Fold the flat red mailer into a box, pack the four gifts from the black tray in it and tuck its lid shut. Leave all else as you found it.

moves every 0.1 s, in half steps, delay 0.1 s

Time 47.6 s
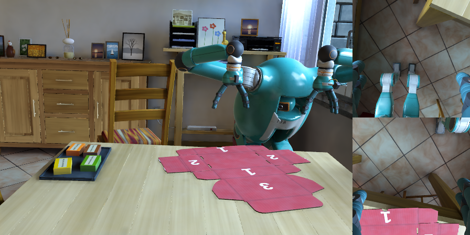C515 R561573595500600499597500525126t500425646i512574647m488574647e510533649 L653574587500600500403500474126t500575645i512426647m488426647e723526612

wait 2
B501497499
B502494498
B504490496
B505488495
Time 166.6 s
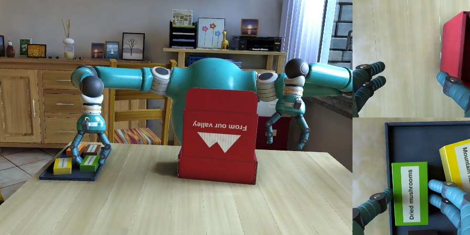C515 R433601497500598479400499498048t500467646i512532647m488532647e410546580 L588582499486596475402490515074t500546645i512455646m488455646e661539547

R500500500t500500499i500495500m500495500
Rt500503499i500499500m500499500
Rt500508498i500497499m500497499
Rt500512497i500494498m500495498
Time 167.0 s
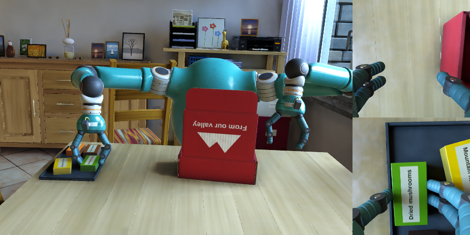C515 R433601497500598479400499498045t500468646i512530647m488530647e410546580 L588582499486596475402490515074t500546645i512455646m488455646e661539547

Rt500512497i500493498m500493498
hold
Ri500493499m500493499
R500490500e498490501
R500470500e501484502
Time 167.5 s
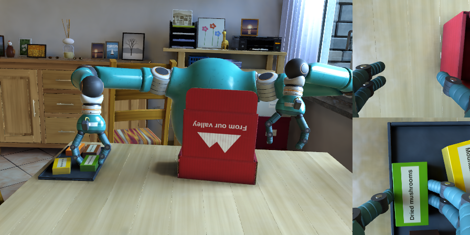C515 R433601497500598479400499498043t500469645i512529646m488529646e410546580 L588582499486596475402490515074t500546645i512455646m488455646e661539547

R501446502e503478500
R503426500
R521426505500502500500
R545440512
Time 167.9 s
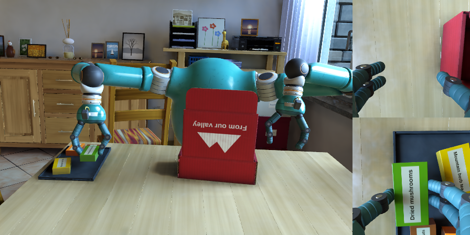C515 R433589497500598479400499498043t500470645i512530647m488529646e411541580 L588582499486596475402490515074t500546645i512455646m488455646e661539547

R573462519500502500500
R592482525500504500500
R603492527501504502500
R604496529501504502500
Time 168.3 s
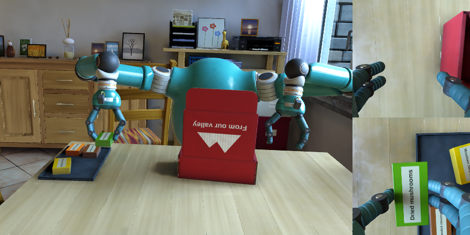C515 R450582502499598478400499500043t500470645i512530647m488529646e413539576 L588582499486596475402490515074t500546645i512455646m488455646e661539547

R606496528500504500500
R604494529502504499500e529494457
R606494528502504499500e537488452
R606494528500506500500
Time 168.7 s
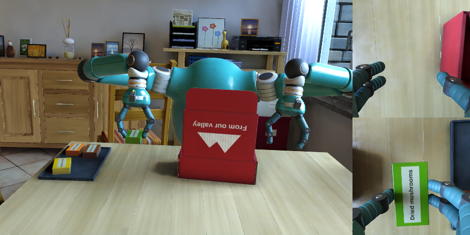C515 R470581507498598479400499503043t500470645i512530647m488529646e418539569 L588582499486596475402490515074t500546645i512455646m488455646e661539547

R605496523
R603496517500504497500
R606498508502504499500
R608498497500504500500
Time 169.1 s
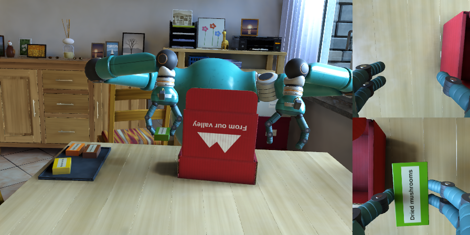C515 R496580513498598479400499507043t500470645i512530647m488529646e433537554 L588582499487596475402490515074t500546645i512455646m488455646e661540547

R606500486500504500500
R606500480499504498500
R605500474500504500500
R599500463500504500500
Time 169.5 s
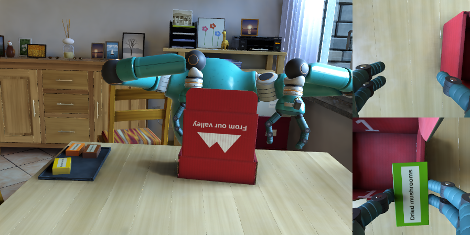C515 R519580510497598479400499510043t500470645i512530647m488529646e454537542 L588582499487596475402490515074t500546645i512455646m488455646e661540547

R594502453499504498500e597494470
R588504447499504498500e597492477
R571516452
R550536460499502498500t500509498i500492498m500492498
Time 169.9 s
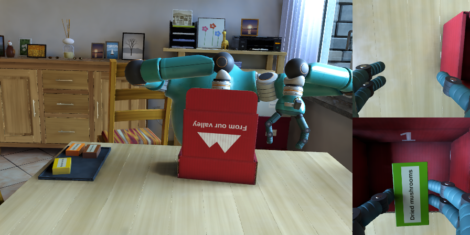C515 R539580500496598480401499513043t500470645i512530647m488529646e474536537 L588582499487596475402490515074t500546645i512455646m488455646e661539547

R525556470
R509570481
R499568488
R497558492
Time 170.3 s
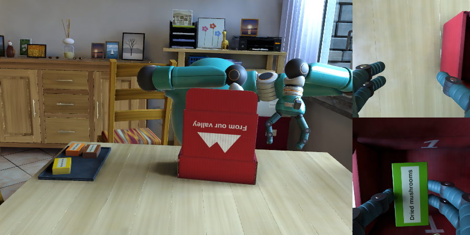C515 R544591494496598480401499514042t500470645i512529646m488529646e478541535 L588582499486596475402490515074t500546645i512455646m488455646e661539547

R499544496
R500530500
R501516502
hold
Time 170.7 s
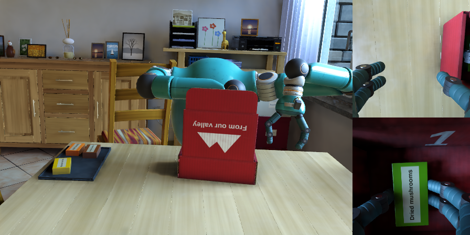C515 R543601493497598479401499514042t500470645i512529646m488529646e477547535 L588582499486596475402490515074t500546645i512455646m488455646e661539547

hold
hold
R499498498t500505499i500496499m500496499
R499494498t500501500i500499500m500499500
R500484503t500499500i500502500m500502500
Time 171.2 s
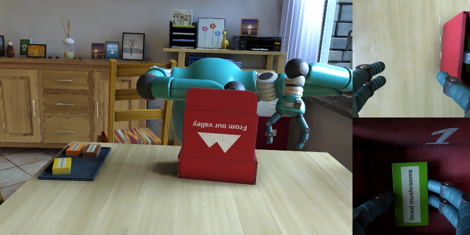C515 R543601493497598479401499514043t500469645i512530646m488529646e477547535 L588582499486596475402490515074t500546645i512455646m488455646e661539547

R501468504t500498500i500503500m500503500
R500440507t500497500i500504500m500504500
R499420513t500493500i500506500m500506500
R486418522t500494500
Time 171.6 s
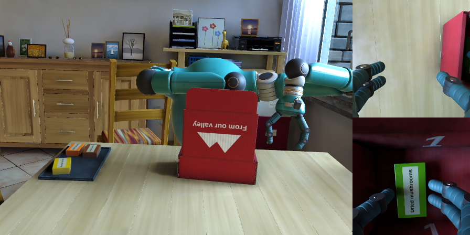C515 R544589495497598479401500514052t500465645i512534646m488534646e477541536 L588582499486596475402490515074t500546645i512455646m488455646e661539547

R468432530501498502500i500504500m500504500
R443458543500494500500
R422482553500492500500
R407498552501492502500
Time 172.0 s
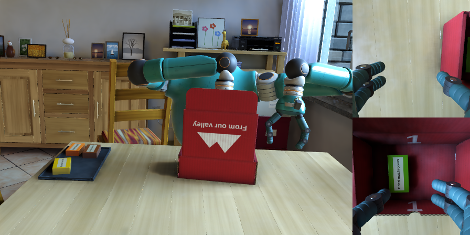C515 R535580502497598478401500511059t500461645i512537646m488537646e469536537 L588582499486596475402490515074t500546645i512455646m488455646e661539547

R402502545501490502500
R398502533502490499500
R394500524502492499500
R391500516503492500500
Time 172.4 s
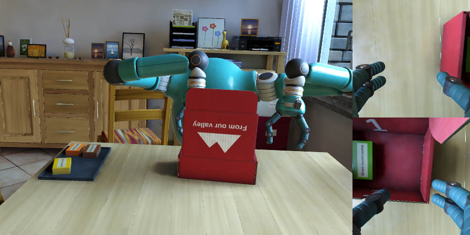C515 R513580511499598478400500504059t500461645i512538646m488537646e447537544 L588582499486596475402490515074t500546645i512455646m488455646e661539547

R391500509501490502500
R393502498501490502500e422502566
R394504485500492500500e434496566
R395504474500492500500 Le501498502
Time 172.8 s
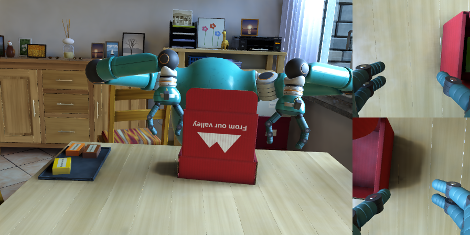C515 R487580511500598478400500496059t500461645i512538646m488537646e424538562 L588582499486596475402490515074t500546645i512455646m488455646e661539547

R395504470501492502500
R395500467500490500500 L500496500
R394506465500490500500
R394504465500492500500
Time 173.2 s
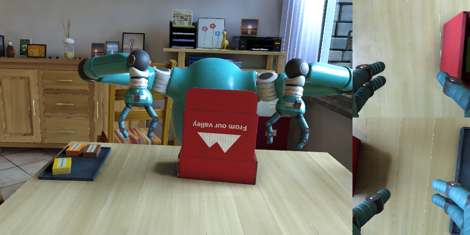C515 R464581504502598479401500489059t500461645i512538646m488537646e416539572 L588582499486596475402490515074t500546645i512455646m488455646e661539547

R395504467500492500500
R397504466498490501500
R397504466498490501500
R394504465498490501500
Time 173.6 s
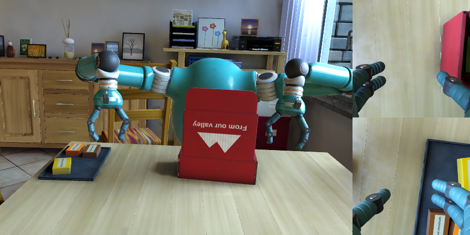C515 R441581497503598479401500483059t500461645i512538646m488537646e413540577 L588582499486596475402490515074t500546645i512455646m488455646e661539547

R394504465498492501500
R398506467500492500500
R405512470501492502500
R427520476500492503500
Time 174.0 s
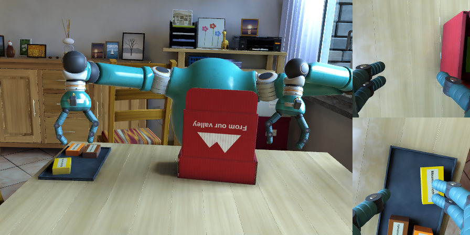C515 R422583490505598479403500477059t500461645i512538646m488537646e413541576 L588582499486596475402490515074t500546645i512455646m488455646e661539547

R452524485
R475516493
hold
R502500499
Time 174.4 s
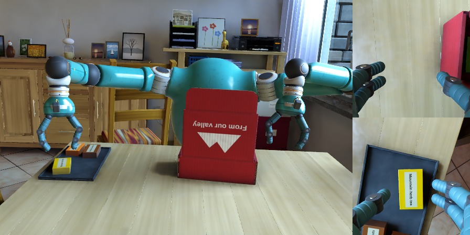C515 R412586488505598479403499475059t500461645i512538646m488537646e415543573 L588582499486596475402490515074t500546645i512455646m488455646e661539547

hold
R500504500t500498500i500502500m500502500
R499522506
R497540512500502500500
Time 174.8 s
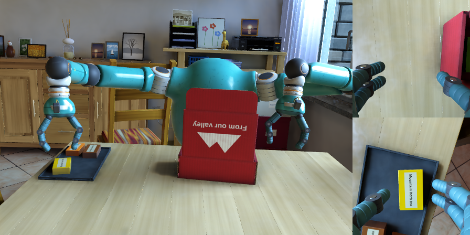C515 R413588488504598479403499475062t500460645i512539646m488539646e414544573 L588582499486596475402490515074t500546645i512455646m488455646e661539547

R497550512
R497550510
R499542506
R501532502
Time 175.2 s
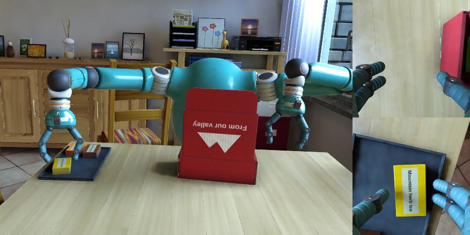C515 R412598490504598479403499476063t500459645i512539646m488539646e412547576 L588582499486596475402490515074t500546645i512455646m488455646e661539547

R500518500
hold
R500502500
hold
Rt500504500i500496500m500496500
Rt500505500i500495500m500495500
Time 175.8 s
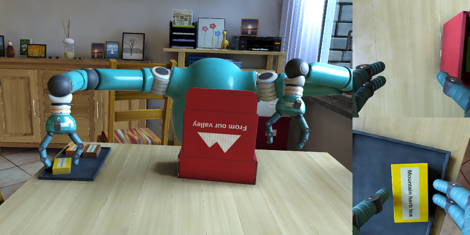C515 R412600490504598479403499476062t500460645i512539646m488539646e412548577 L588582499486596475402490515074t500546645i512455646m488455646e661539547

R500504500t500505500i500495500
R500506500t500505500i500495500m500495500
Rt500505500i500495500m500495500
Rt500505500i500495500m500496500
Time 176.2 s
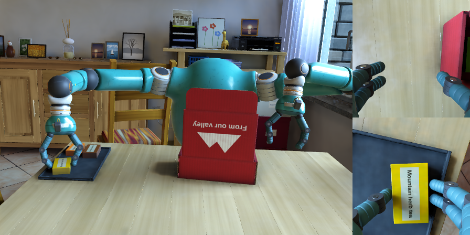C515 R412601490504598479403499476050t500466645i512533646m488533646e412549577 L588582499486596475402490515074t500546645i512455646m488455646e661539547

Rt500505500i500495500m500496500
Rt500501500i500499500m500500501
Rt500504499i500497499m500498500
Rt500508498i500494499m500495499
Rt500510497i500492498m500492498
Rt500510498
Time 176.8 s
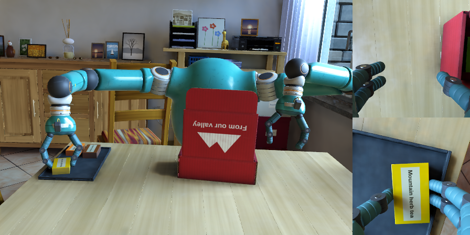C515 R412601490504598479403499476046t500469645i512531646m488531646e412549577 L588582499486596475402490515074t500546645i512455646m488455646e661539547

Ri500491499m500492499
R502498499
R502482499i500492499m500493499
R500462500t500510498e502478499
R500438500500502500500
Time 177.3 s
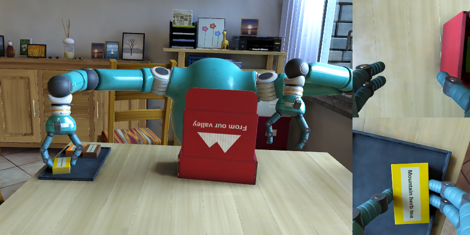C515 R412600490504598479403499476045t500468645i512531647m488531646e412548576 L588582499486596475402490515074t500546645i512455646m488455646e661539547

R507424503
R527430507500502500500
R552448514500504500500
R577472521500508500500
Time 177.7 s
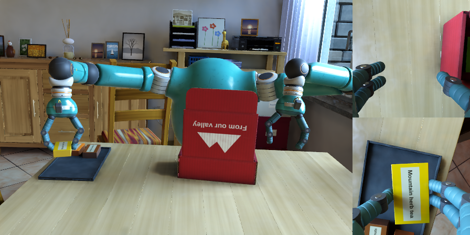C515 R416585491504598479403499477045t500469645i512531647m488531646e412541577 L588582499486596475402490515074t500546645i512455646m488455646e661539547

R595488526500510500500
R600496527502510499500
R603498527502508499500
R603498527500508500500
